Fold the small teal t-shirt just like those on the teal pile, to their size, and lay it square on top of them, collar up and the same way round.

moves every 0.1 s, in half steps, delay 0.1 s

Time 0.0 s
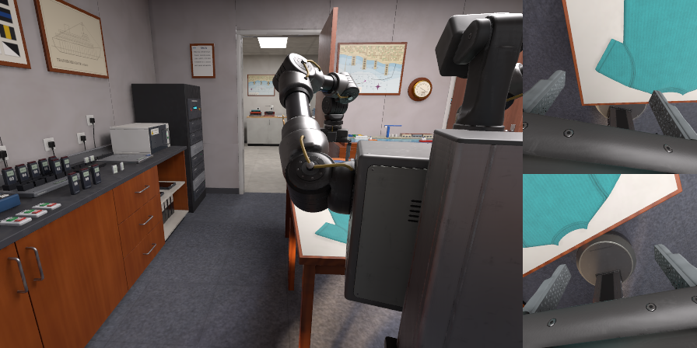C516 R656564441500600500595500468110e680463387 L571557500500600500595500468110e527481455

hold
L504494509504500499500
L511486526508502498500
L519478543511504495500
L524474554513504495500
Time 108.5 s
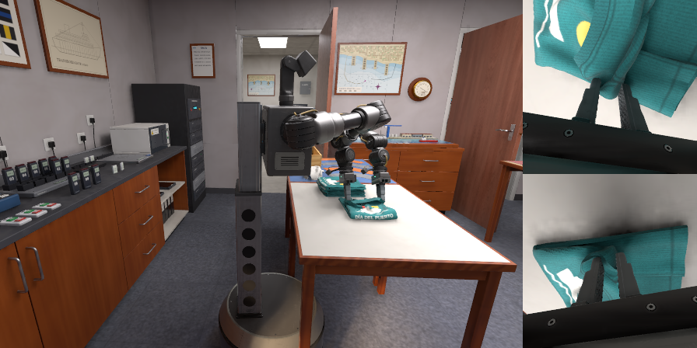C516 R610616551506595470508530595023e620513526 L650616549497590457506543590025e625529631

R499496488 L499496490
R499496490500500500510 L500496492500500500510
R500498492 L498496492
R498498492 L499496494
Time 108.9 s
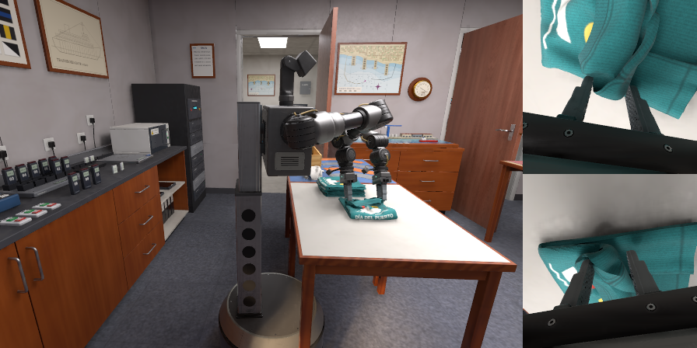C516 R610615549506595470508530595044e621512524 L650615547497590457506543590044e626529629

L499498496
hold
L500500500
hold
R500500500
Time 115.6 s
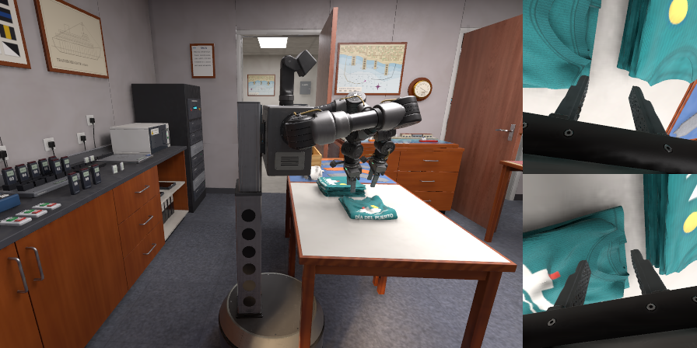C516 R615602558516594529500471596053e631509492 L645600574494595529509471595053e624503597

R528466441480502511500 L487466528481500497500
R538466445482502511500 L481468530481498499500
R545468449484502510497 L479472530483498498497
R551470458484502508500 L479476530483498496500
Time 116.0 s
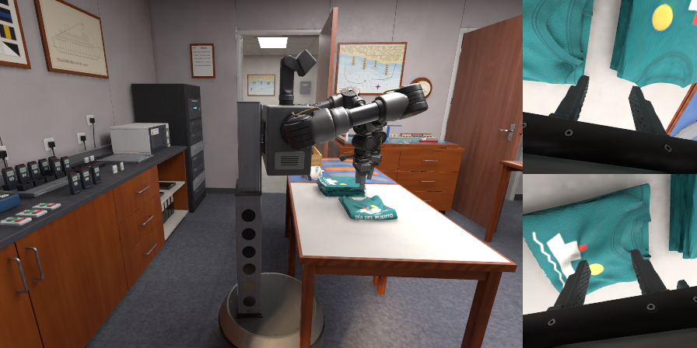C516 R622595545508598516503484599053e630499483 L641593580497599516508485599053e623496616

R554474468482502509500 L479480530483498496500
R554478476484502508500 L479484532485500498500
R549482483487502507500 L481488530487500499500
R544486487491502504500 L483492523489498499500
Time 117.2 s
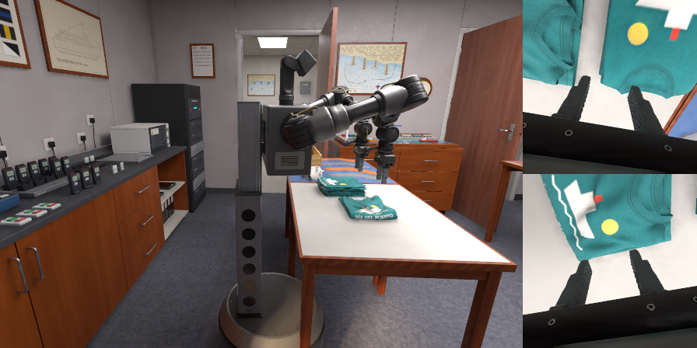C516 R641588537501600500505499600050e628493482 L634588590500600500506500600050e616493643

R513504501 L475502500
R519506501e501502510 L465502499500500498500
R524508504e500502515 L460502496500500498500
R525510510 L451504488501500498500e501492489
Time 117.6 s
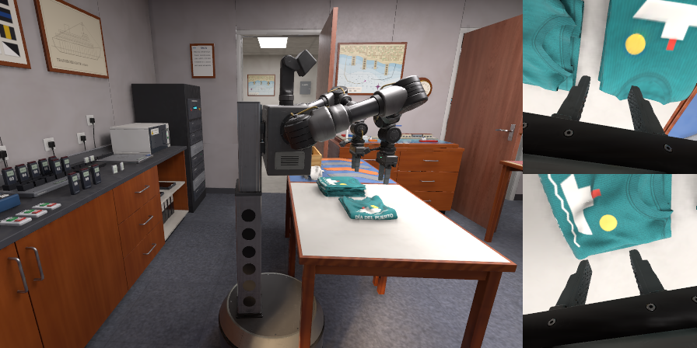C516 R644589537500600500505500600050e628493483 L628588590501600500506500600050e615493644

R524516514 L448508480501500498500e506490482
R520520520500500500500 L447512470500500498500
R517524525 L448516460500500498500
R514528530 L456520449500500498500
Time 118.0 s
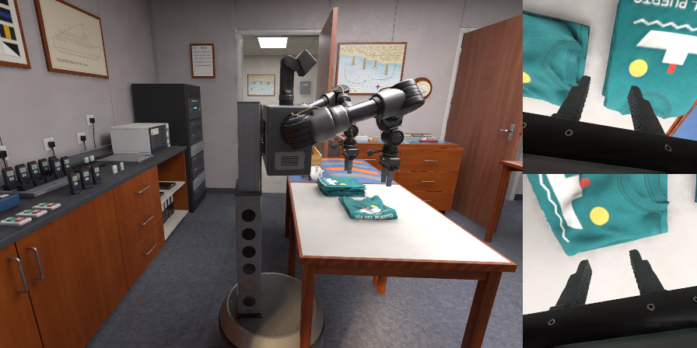C516 R649592541500600500506500600050e628496488 L617590585503600500506500600050e616492640

R507530529 L464524441500500498500
R503532528 L473528437500500498500
R501534527500502500500 L481532435499500496500
R499536527 L489538439
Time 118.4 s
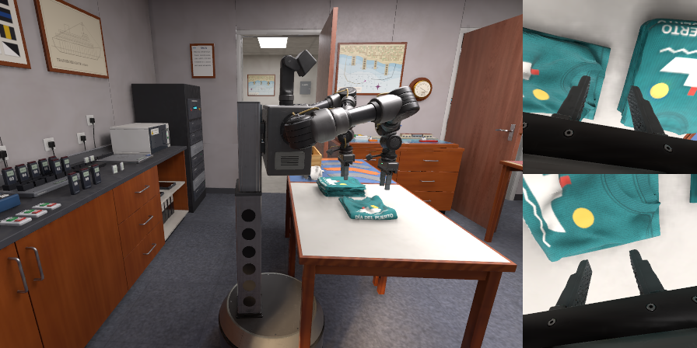C516 R650599547500600500506500600050e629501495 L611595573505600500506500600050e622495625

R498536523 L494540444500500498500
R499534519 L500542451501500498500e513532437
R497532513 L502544458e508532444
R496528509 L502542468500500498500
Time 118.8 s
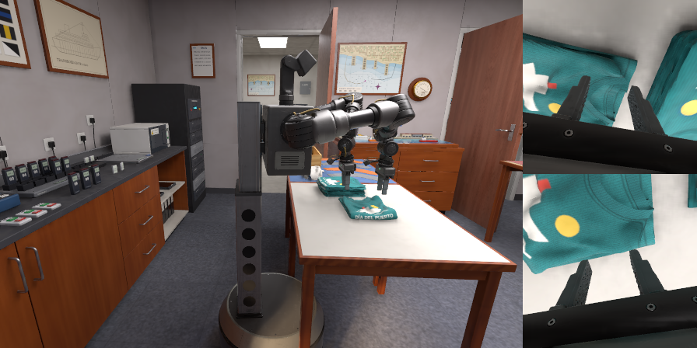C516 R650607552500600500506500600050e629508500 L610604561507600500506499600050e625503610

R496526507 L502538477
R498520507 L502532485
R497516505 L502528491500500498500
R499510502 L499516496
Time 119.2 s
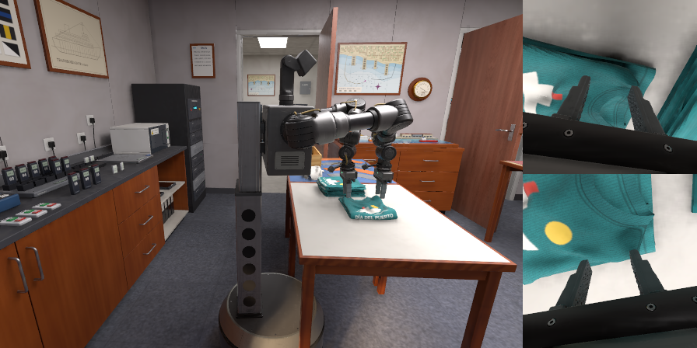C516 R649612553500600500506500600050e630512503 L610612556507600500506499600050e626510603

hold
hold
hold
R500504500 L500504500
R500510498 L502510500
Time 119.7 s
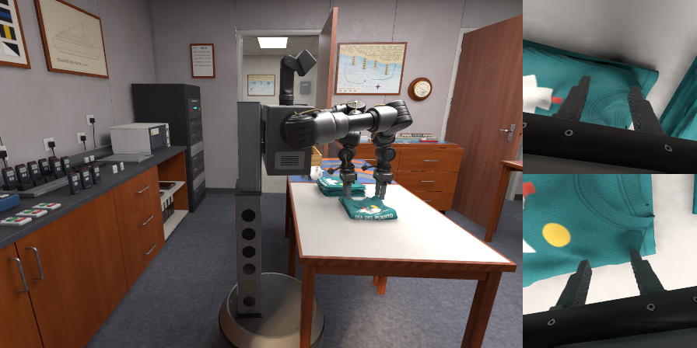C516 R649613554500600500506500600050e630513503 L610614556508600500506499600050e626512602

R499518496 L501514498
R499520496 L500516498
R500520498 L500516498
R500518498 L500516498
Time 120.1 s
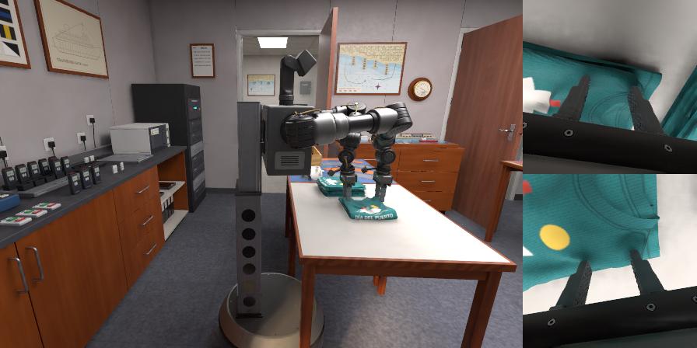C516 R649616553500600500506500600050e630515503 L610616556508600500506499600050e627514602

R500518498 L500516498
R500518498 L500516498
R500516498 L501514498
R500512498 L501510498
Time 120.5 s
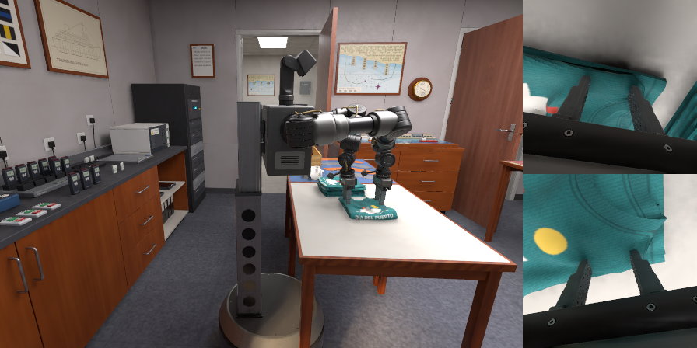C516 R649620553500600500506500600050e630518503 L610620555508600500506499600050e627518601

R498508500 L500508500
R498506500 L500506500
R500506500 L500506500
R500506500 L500506500
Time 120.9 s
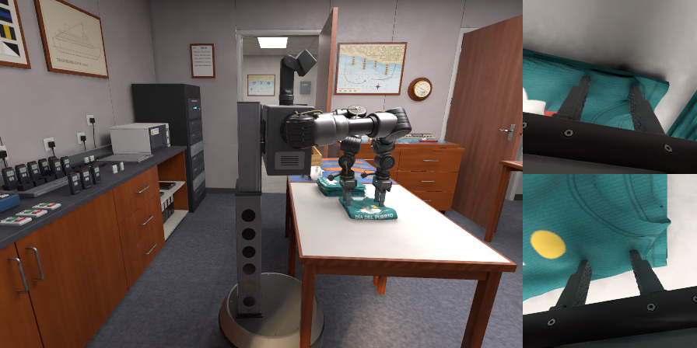C516 R649622553500600500506500600050e630520503 L610622555508600500506500600050e627519601

R500508498 L500506498
R499506496 L500506498
R499504496500500500496 L499504496500500500496
R501504496 L501504496
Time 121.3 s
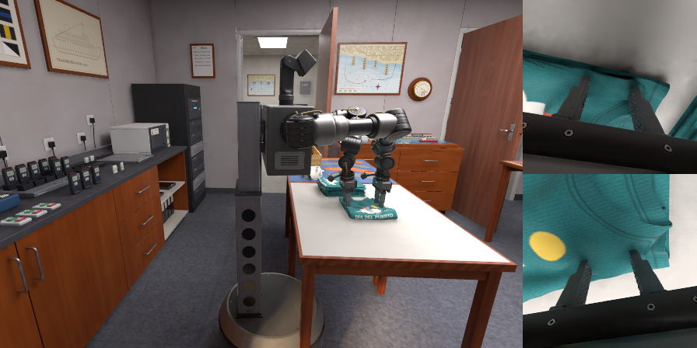C516 R649623552500600500506500600050e630520503 L610623555508600500506500600050e627520601

R500506494500500500495 L500506494500500500492
R500506494
R499506494500500500496 L501504496500500500496
R499506494 L500504494
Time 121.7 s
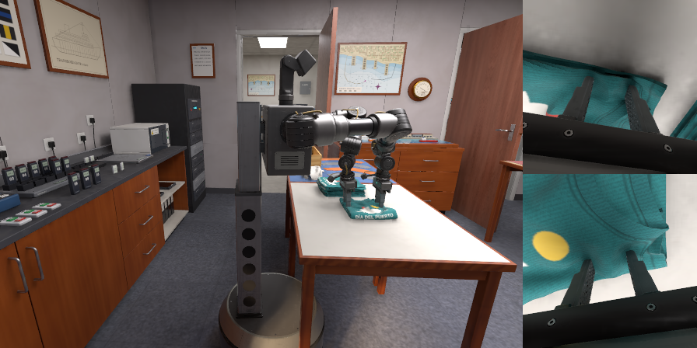C516 R649623552500600500506500600042e630520502 L610623554508600500506500600043e627520600

R500506494498500500496 L500506494500500500495
R500506492
R500506494500500500495 L501506496500500500496
R500508494 L500506494
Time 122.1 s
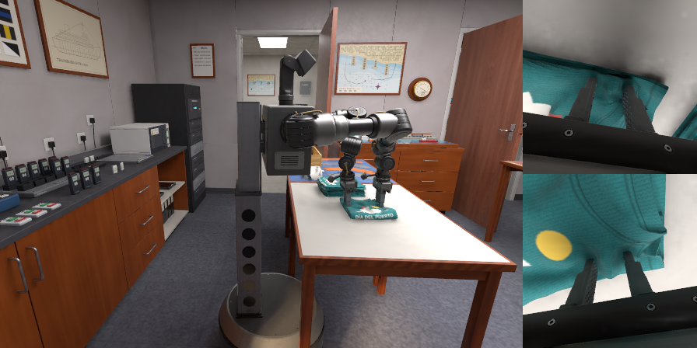C516 R649623551500600500506500600035e631520502 L610623553509600500506500600035e627521599

R500508494500500502496 L500506494500500502495
R500506492 L500506494
R500508492500500500495 L501506496500500500496
L500506494
